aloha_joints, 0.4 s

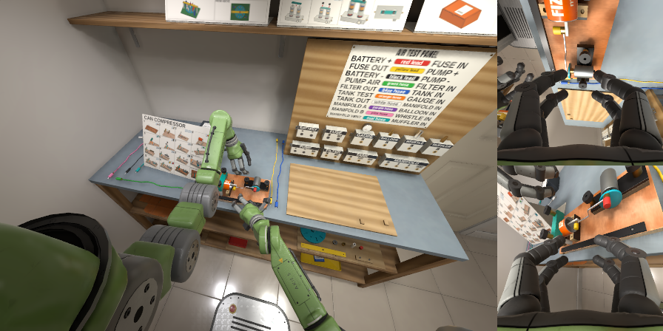R joints -41 -38 58 77 162 43 -41, 479 127 107, 69 52 -50, 5 -72 -69, 42, tips 19 -29 147, 18 29 147, -18 29 147, -18 -29 147. L joints 5 36 23 52 85 -151 -112, 628 158 160, -4 -36 -93, 100 3 -6, 38, tips 18 27 146, 18 -27 146, -18 -28 146, -18 28 146. Torso joints 786. Base. Camera 112 18 771, 65 15 -74, 23 -97 0
[0.089, 0.620, 0.409, 0.912, 1.486, -2.634, -1.949, 0.30, 0.018, 0.027, 0.146, 0.018, -0.027, 0.146, -0.018, -0.028, 0.146, -0.018, 0.028, 0.146, -0.720, -0.666, 1.014, 1.340, 2.835, 0.744, -0.720, 0.33, 0.019, -0.029, 0.147, 0.018, 0.029, 0.147, -0.018, 0.029, 0.147, -0.018, -0.029, 0.147, 0.786, 0.000, 0.000, 0.000]

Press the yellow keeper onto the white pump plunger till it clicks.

[0.087, 0.646, 0.385, 0.906, 1.465, -2.609, -1.969, 0.30, 0.018, 0.027, 0.147, 0.018, -0.027, 0.146, -0.018, -0.028, 0.146, -0.018, 0.028, 0.146, -0.720, -0.667, 1.014, 1.341, 2.836, 0.744, -0.720, 0.34, 0.019, -0.029, 0.147, 0.018, 0.029, 0.146, -0.018, 0.028, 0.147, -0.018, -0.029, 0.147, 0.786, 0.000, 0.000, 0.000]
